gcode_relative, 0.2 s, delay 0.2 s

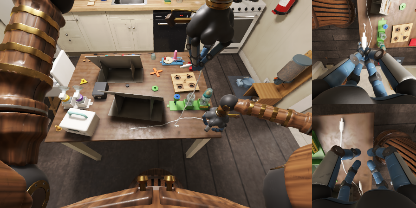R 463 -360 108, 0 -1 -100, -69 72 -1, 32, tips 0 -26 179, 25 0 178, 0 26 179, -26 0 179. L 479 -149 617, 0 0 -100, 72 70 0, 1, tips 0 11 182, 9 1 183, 0 -9 183, -9 2 183. Base. Head 0 57. Camera 107 -4 939, 54 0 -84, 0 -100 0

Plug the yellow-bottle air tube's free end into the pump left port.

T1 G91 G1 X0.9 Y-1.6 Z0.1 A0.0 B0.0 C0.0 S31.9
T2 G91 G1 X3.3 Y-23.8 Z6.6 A0.0 B0.0 C0.0 S0.0
T2 M100 (thumb) 0.0 2.1 1.5
T2 M100 (index) 3.4 -0.3 2.4
T2 M100 (middle) -0.1 -3.1 2.7
T2 M100 (ring) -2.4 -0.2 2.5
